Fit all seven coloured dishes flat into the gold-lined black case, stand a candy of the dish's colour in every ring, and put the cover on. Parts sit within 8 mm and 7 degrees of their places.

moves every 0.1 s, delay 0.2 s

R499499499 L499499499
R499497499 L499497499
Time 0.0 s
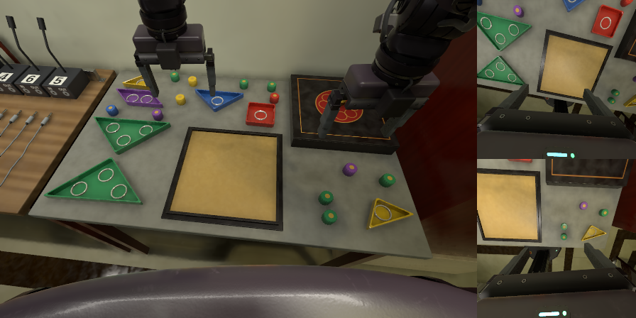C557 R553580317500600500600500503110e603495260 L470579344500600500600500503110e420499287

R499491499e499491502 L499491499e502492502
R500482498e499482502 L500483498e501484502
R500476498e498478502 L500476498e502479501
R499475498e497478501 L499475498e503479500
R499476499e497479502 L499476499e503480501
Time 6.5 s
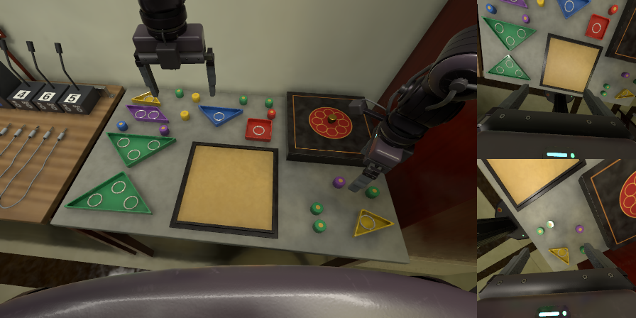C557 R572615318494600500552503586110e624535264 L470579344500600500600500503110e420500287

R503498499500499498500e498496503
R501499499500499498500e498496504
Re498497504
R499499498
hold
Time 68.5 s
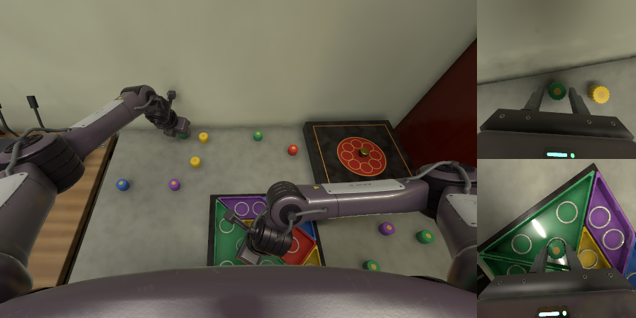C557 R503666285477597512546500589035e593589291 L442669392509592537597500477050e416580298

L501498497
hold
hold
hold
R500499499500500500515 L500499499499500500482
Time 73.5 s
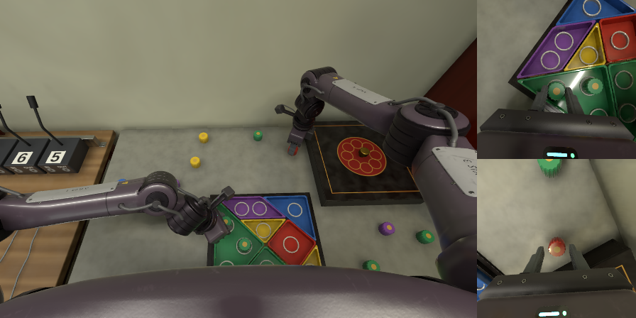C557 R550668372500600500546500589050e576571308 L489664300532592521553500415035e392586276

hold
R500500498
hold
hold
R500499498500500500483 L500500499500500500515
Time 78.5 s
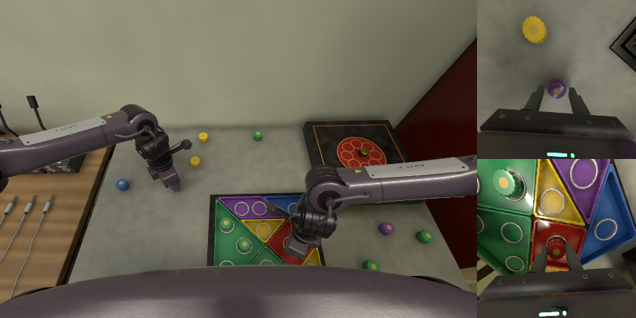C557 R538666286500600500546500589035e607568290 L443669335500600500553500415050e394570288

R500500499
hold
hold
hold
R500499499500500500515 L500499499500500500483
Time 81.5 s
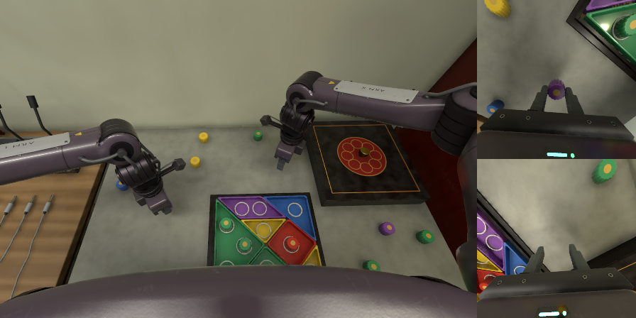C557 R537657350500600500546500589050e588559306 L444657310500600500553500415035e383563278

hold
B500501498
B499502490
B497504479
R501499499 B495507469
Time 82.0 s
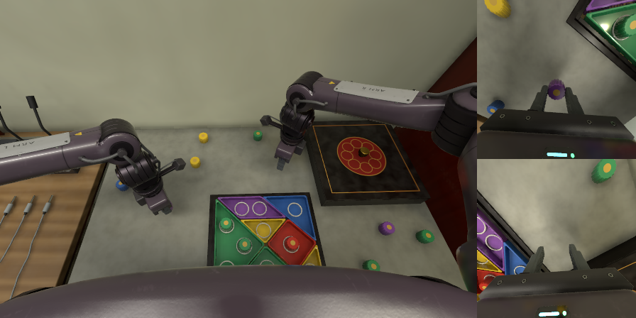C557 R537657350500600500546500589050e588559306 L444657310500600500553500415035e383563277

B493509459
B492511450
B491512443
B491514436
B490515431
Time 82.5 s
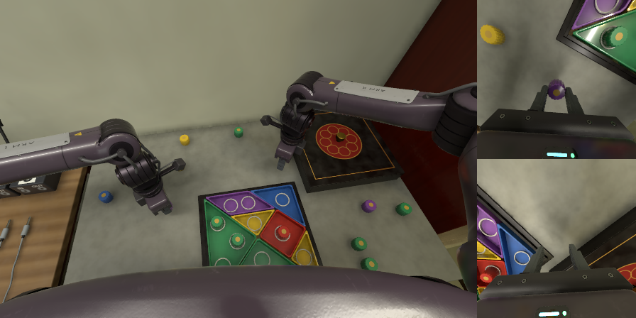C557 R537657350500600500546500589050e587559308 L444657310500600500553500415035e382563276

B490516426
B489516424
B489516424
B489516424
B490516426
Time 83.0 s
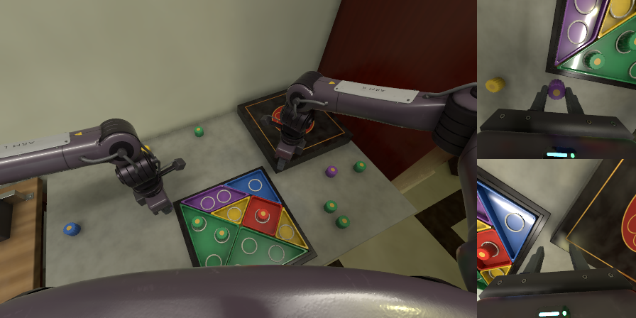C557 R537657350500600500546500589050e587559309 L444657310500600500553500415035e382563275

B490515430
B491514436
B491513442
B492511449
B494508458
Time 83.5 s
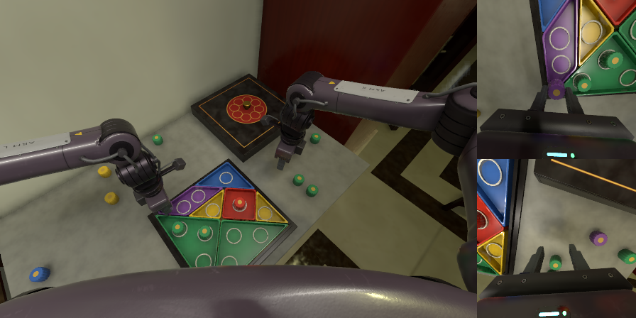C557 R537657350500600500546500589050e587559308 L444657311500600500553500415035e382563276

B496506467
B497505478
B498503489
hold
hold
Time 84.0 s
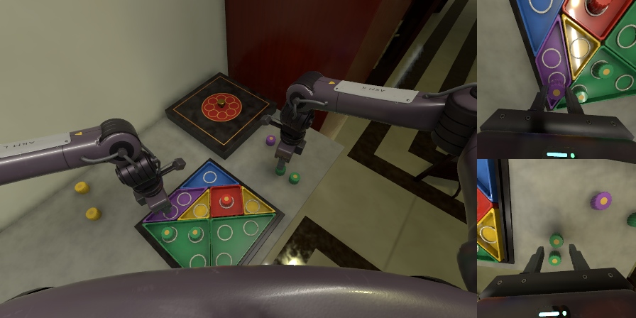C557 R537657350500600500546500589050e588559306 L444657311500600500553500415035e383563278

hold
hold
R500510499 L501505498
R500521500 L501510497
R500522500 L501513498
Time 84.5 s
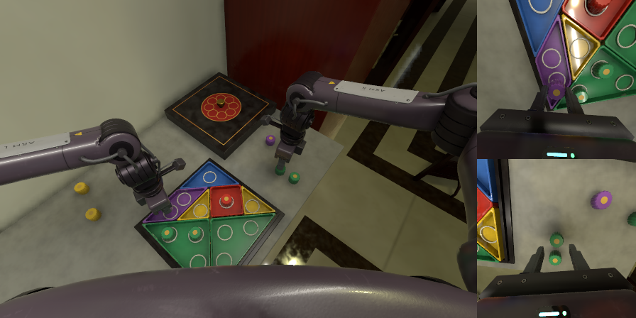C557 R537657350500600500546500589050e588559305 L444657310500600500553500415035e383563278

R500517499 L500514500
R501513499 L501513499
R501509499 L501509498
R500506499 L501506499
R500504498 L500504499
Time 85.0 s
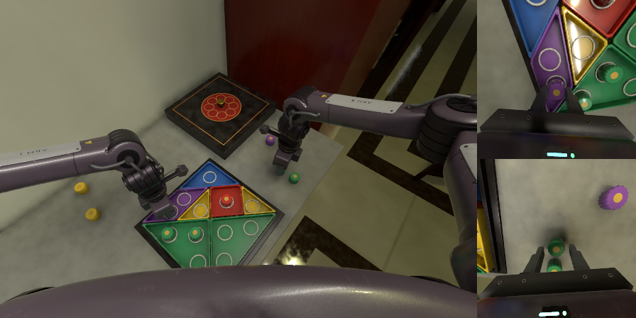C557 R537668351500600500546500589050e586565306 L444664310500600500553500415035e384566278

R500502499 L500502499
hold
hold
R501499498
hold
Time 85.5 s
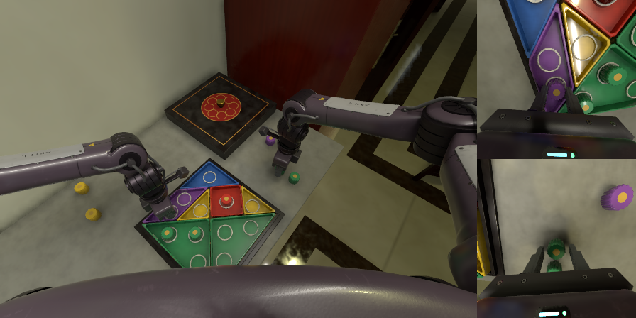C557 R537670351500600500546500589050e585566306 L444666310500600500553500415035e384567278

hold
hold
hold
R501499499 L501499499
hold
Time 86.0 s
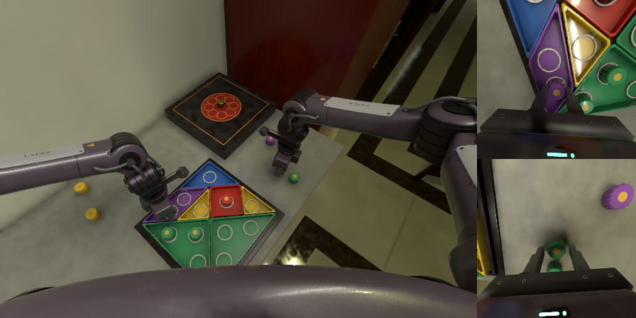C557 R537670351500600500546500589050e585566306 L444666310500600500553500415035e384567278

hold
hold
R500499499500500500482 L500499499500500500515
hold
hold
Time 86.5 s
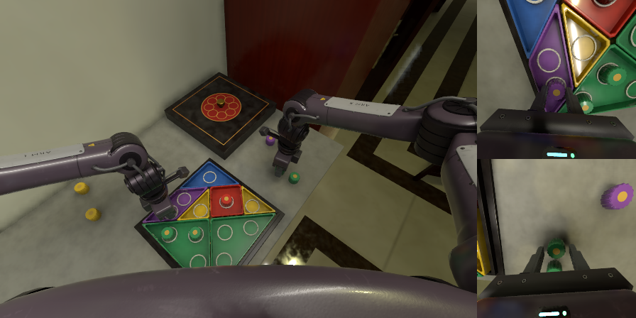C557 R537670351500600500546500589050e585566306 L444666310500600500553500415035e384567279

hold
R501499498
hold
hold
hold
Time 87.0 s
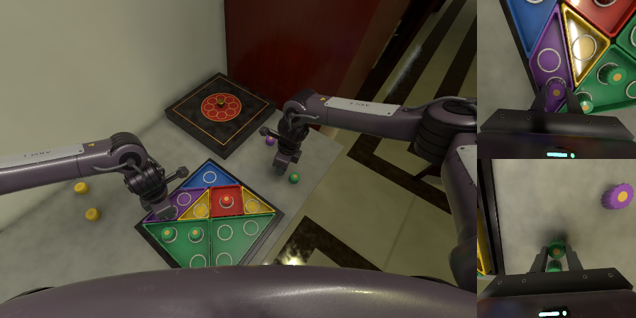C557 R537670350500600500546500589034e585566306 L444666310500600500553500415035e384567278

hold
hold
R500497499 L501493499
R501492499 L501483499
R501483499 L496481498
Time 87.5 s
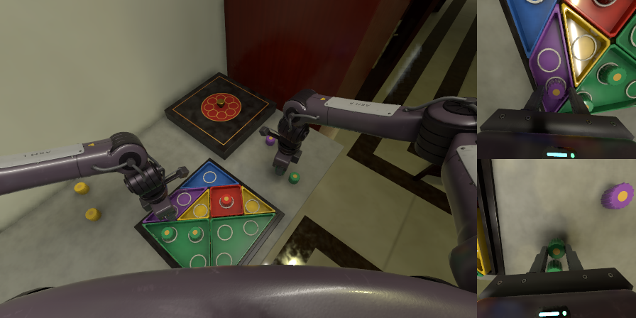C557 R537670350500600500546500589034e585566306 L444666310500600500553500415050e384567278

R501472499 L487489498
R499472494 L472497498
R493483486 L454499498
R486493474e503496499 L442500497
R479497460 L439500497
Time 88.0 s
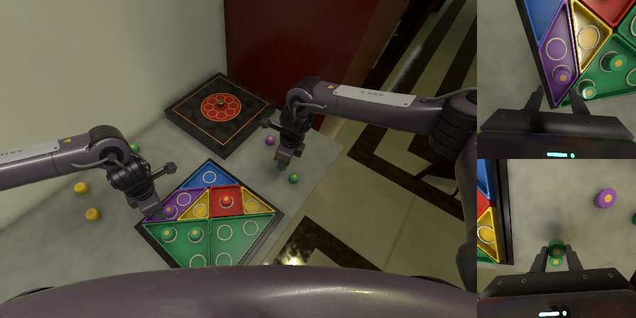C557 R536659349500600500546500589034e588561305 L435660310500600500553500415050e380563273

R474499450 L438500497
R472500447 L438500497
R472500447e489498506 L442501498
R473500446e483495509 L447502498
R474500449e479497510 L457501498
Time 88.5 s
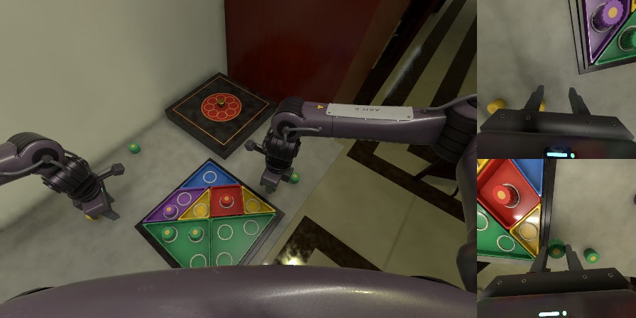C557 R525658328500600500546500589034e590563305 L404660309500600500553500415050e370557252

R476500453e476499510 L471499498
R481499462e479501508 L485498499
R488499474
R494500485 L501498499
hold
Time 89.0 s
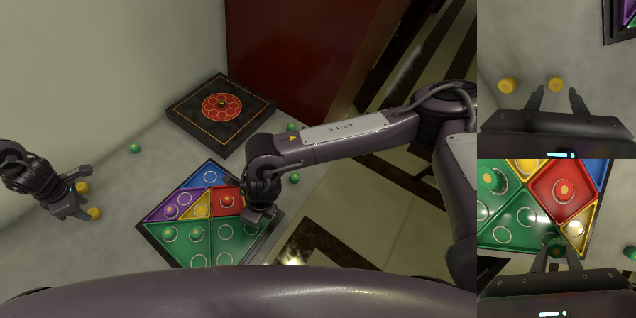C557 R511658301500600500546500589034e579561310 L383661308500600500553500415050e370554245

hold
R501499499
hold
R501501499 L501501499
R501504499 L500505499
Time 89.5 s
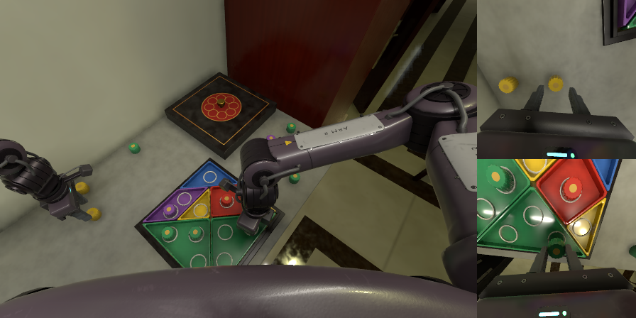C557 R509658298500600500546500589034e577562310 L383661308500600500553500415050e369554245

R501509499 L500509499
R500513499 L501513499
R501513500 L501513499
R501511499 L501511499
R501508499 L501508499
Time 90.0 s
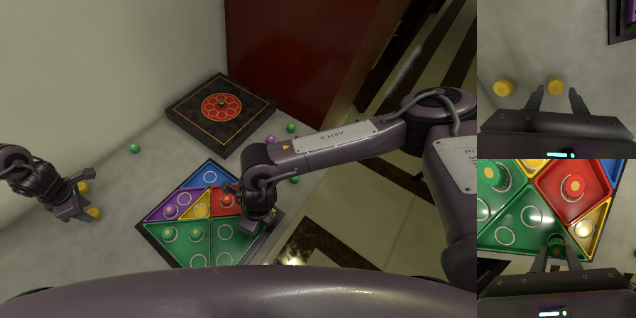C557 R509662298500600500546500589034e576564310 L383666308500600500553500415050e370556247

R501505499 L501505500
R501503499 L501502499
hold
hold
hold
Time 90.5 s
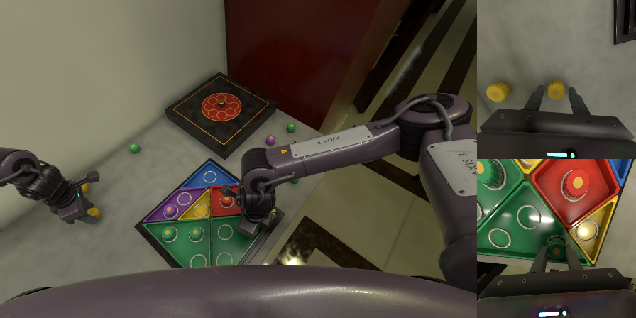C557 R509666298500600500546500589034e576567309 L383669308500600500553500415050e370557249

R501500499501500500515 L501499499500500500482
hold
hold
hold
hold
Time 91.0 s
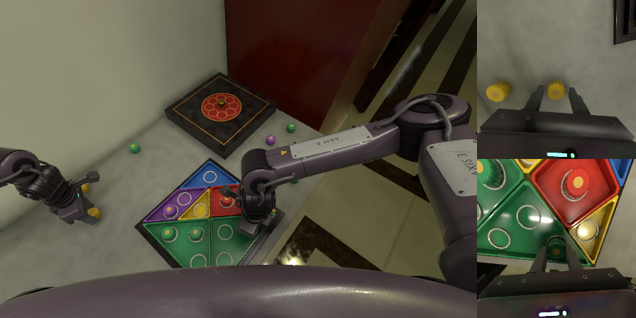C557 R509666298500600500546500589034e576567309 L383669308500600500553500415043e370557249

hold
R501493499 L501496499
R501482499 L501492499
R504481503 L506483499
R510490509 L515472499
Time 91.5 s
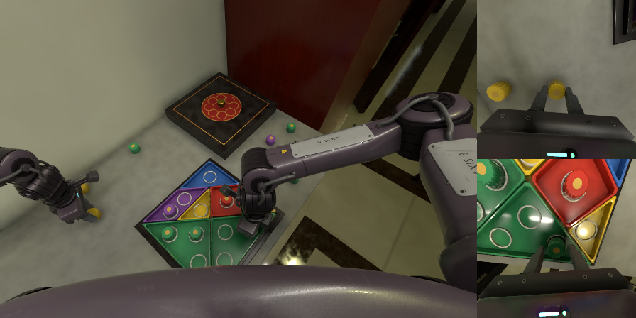C557 R509665298500600500546500589049e576567309 L383669308500600500553500415035e370557248

R520497519 L529471501
R531499532e527487492 L545481501e502498513
R538500540e529485490 L556490502
R541500544 L559491502
R541500544 L560493501
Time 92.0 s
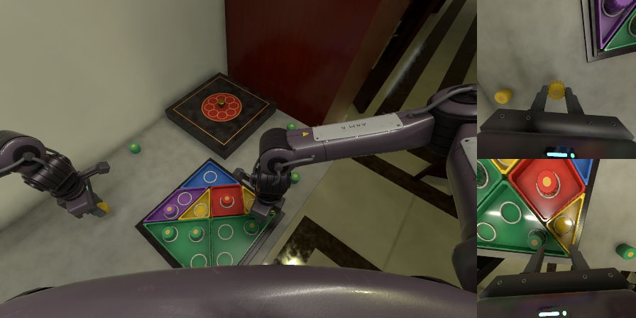C557 R520660310500600500546500589049e585561308 L399658309500600500553500415035e370555248

R540500543 L559495501
R538501541 L559497501e518509542
R535502538 L560499501e523510545
R528501531 L560499502e530511547
R520499520 L560499501e535505548
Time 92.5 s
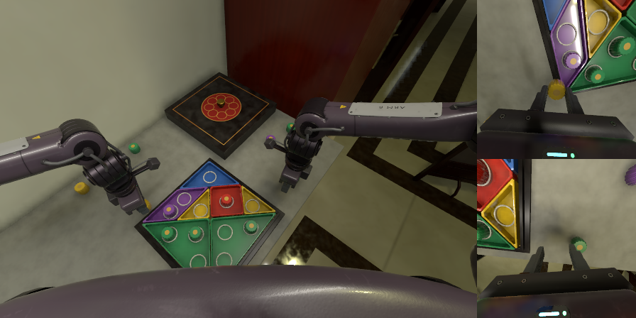C557 R539661332500600500546500589049e597556301 L428655310500600500553500415035e375559266

R511498510 L557499501e539494548
L552499501e540492542
L542501500e535496531
L528507500e525498520
L514508499e516500511
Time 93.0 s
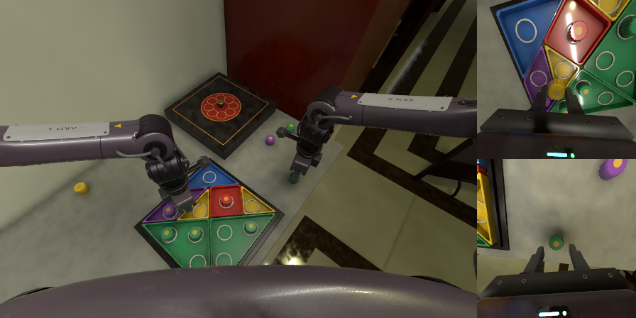C557 R548661342500600500546500589049e598555300 L462655311500600500553500415035e394560291

R499499499 L505504499e506501504
Le500502500
hold
hold
hold
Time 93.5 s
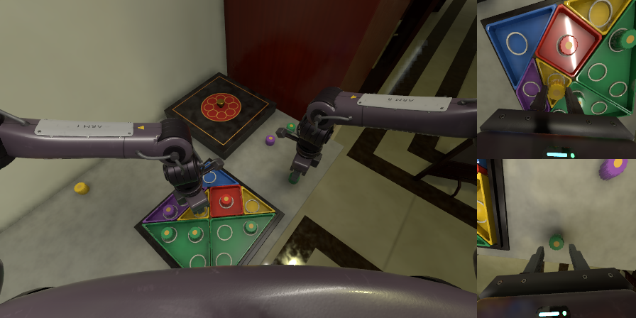C557 R548661342500600500546500589049e598555300 L468658311500600500553500415035e402560297

R500504499 L500502499
R500508499 L500506499
R500511499 L499511499
R499513499 L499513500
R500512499 L500512499
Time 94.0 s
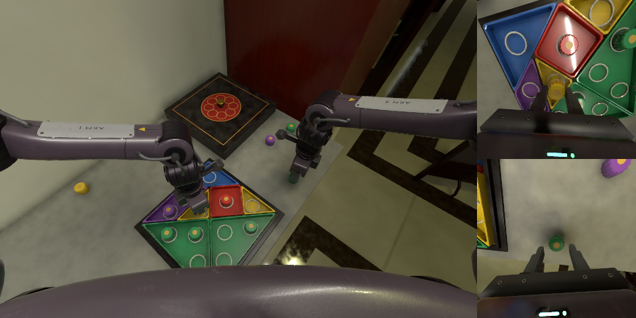C557 R548664342500600500546500589049e597556301 L468660311500600500553500415035e402561297

R500510499 L500510499
R500507499 L500507499
R500504499 L499504499
L499502499
hold
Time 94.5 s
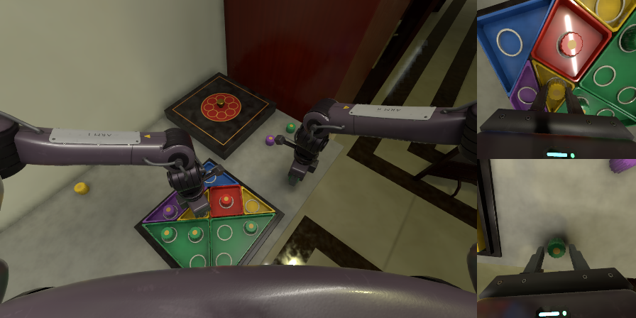C557 R548670342500600500546500589049e596560301 L468666311500600500553500415035e403564297

hold
hold
hold
R500499499500500500483 L500499499500500500515
hold
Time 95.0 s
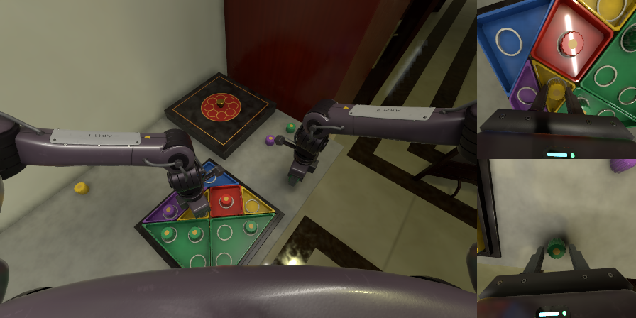C557 R548670342500600500546500589049e596560301 L468666312500600500553500415035e403565297

hold
hold
hold
hold
hold
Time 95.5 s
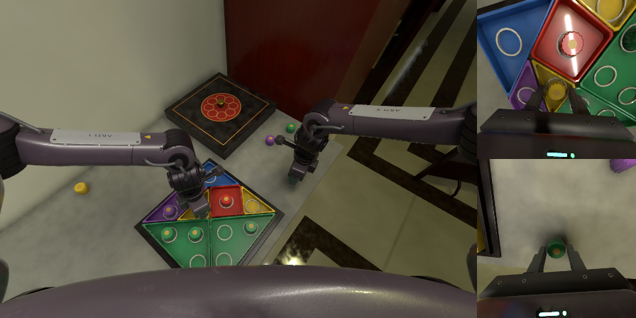C557 R548670342500600500546500589035e596560301 L468666312500600500553500415050e403565297

hold
R500497499 L500494499
R500492499 L500483499
R496483495e502490500 L496481503501497499500
R490472488500499500500e504486499 L489488508501493499500
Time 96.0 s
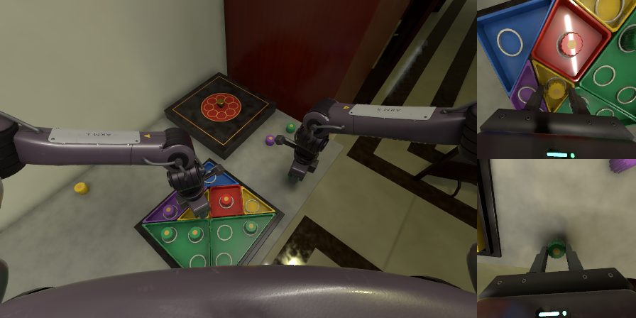C557 R548669342500600500546500589035e596560301 L468665311500600500553500415050e403564297

R481470477500497500500e502487500 L477496518501485498500
R469476464500496500500 L465499531502476497500
R461486455500495500500 L456500539504470497500
R458493453500495500500 L452499542505468497500e480497482
R458497453499495500500 L451500543505468497500e485496486
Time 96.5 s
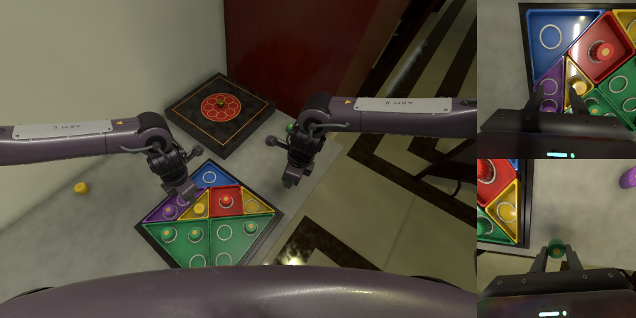C557 R539657332500600501543500590035e597554301 L458660320503600502571500430050e394561292

R459499452499495500500 L452501543505468498500
R459500452500495500500e466509516 L452502543505467499500
R459499453500495500500e458505517 L452505542506467499500
R459499452499494500500e450498517 L452504542506468500500
R460500452499494500500e445500513 L451499542505468501500
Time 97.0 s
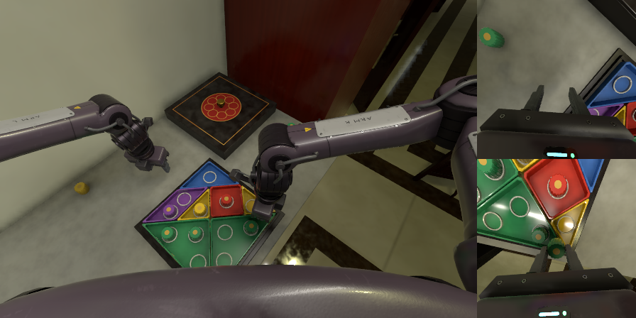C557 R517655306500600501534499594035e585558308 L431661345502599513599500485050e387560284

R461500454500495500500e442502508 L454495541505469502500
R464499458500496500500e444499504 L458495536505471503500
R473502466500497500500e457502500 L467495528504477502500
R483508477500497501500e473507497 L479497518503485502500
R491508487e486508497 L490498510502492502500
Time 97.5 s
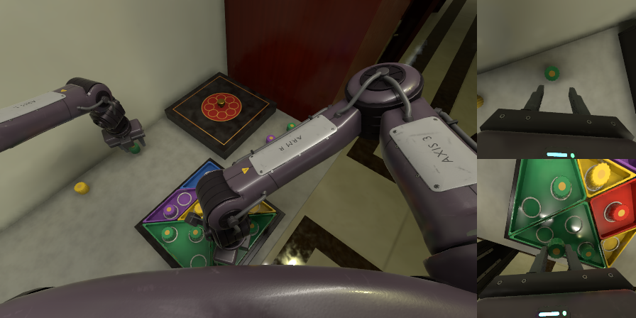C557 R493655279500600500523500597035e554557313 L403660369489597521587500549050e392562288

R497503494 L498498503501497501500
hold
hold
hold
hold
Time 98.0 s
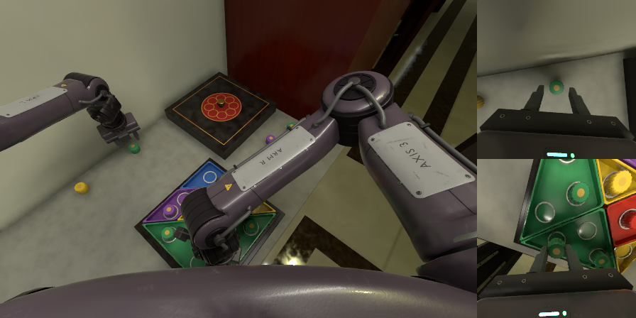C557 R489658274500600500522500598035e545560312 L398660373485597521581500558050e395563291

hold
hold
hold
R501503500 L502503499
R501507500 L501508499
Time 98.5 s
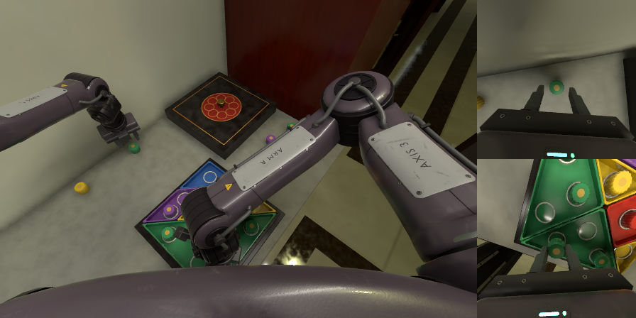C557 R489658274499600500522500598035e545560312 L398660373485597521582500558050e396563291

R501511499 L501511499
R501513499 L501512499
R501512499 L501512498
R501510499 L501509498
R501507499500500500500 L501506498
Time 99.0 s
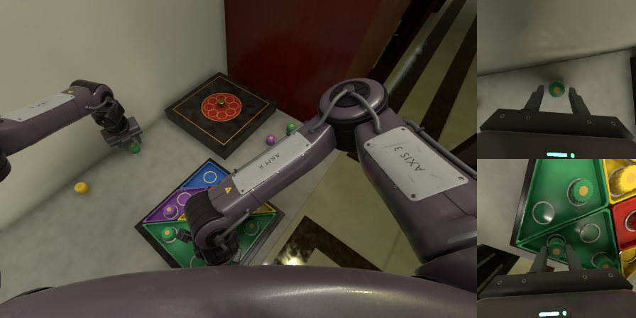C557 R489662274500600500522500598035e545563312 L398665373485597521582500558050e397566292

R501504499 L501504498
R501502499 L501501499
hold
hold
hold
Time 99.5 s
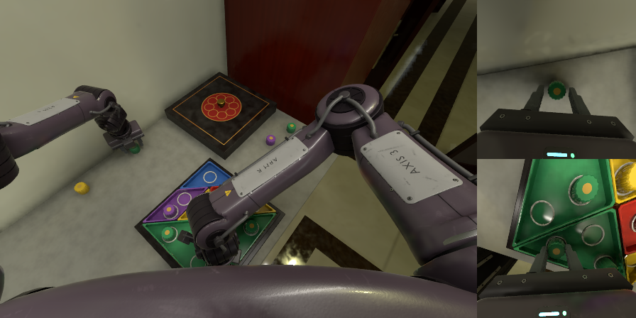C557 R489666274500600500521500598035e545565311 L398669373485597521582500558050e399568292

R501500499500500500515 L501498499500500500483
hold
hold
L501499498
hold
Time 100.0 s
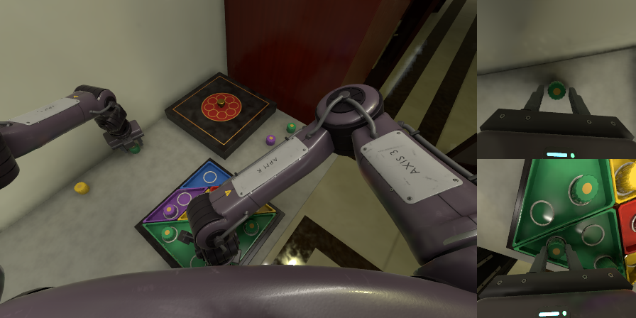C557 R489666274500600500521500598035e545565311 L398669374485597521582500558050e399568293

hold
hold
hold
R500493499 L501496499500500500497
R501482499 L501491499
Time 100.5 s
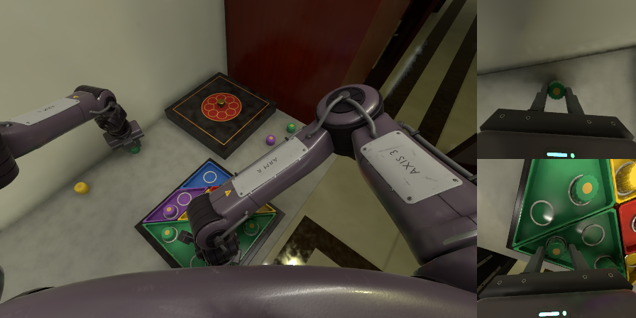C557 R489666274500600500521500598050e545565311 L398669373485597521582500558035e399568292

R503481504 L504482494500503500500
R506489513500501501500 L510472486500507500500
R511496526500502502500e525488504 L519471474500515500500e475481481
R518499542501502503500 L529481460500524500500e472484475
R522499552501503504500 L536490451500529500500e474490472
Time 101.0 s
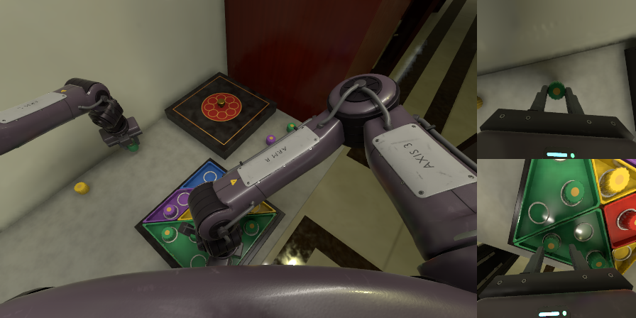C557 R491660278499600499522501597050e548562312 L401660370487597523586499551035e394564289

R523499555501503504500 L539492448500531500500
R523499557502503504500 L540492447500532500500
R523500557502504504500e532491494 L539495445500532500500
R523500557501504504500e525491494 L539498445500532500500
R522499557501503504500e521494494 L540499446499533500500
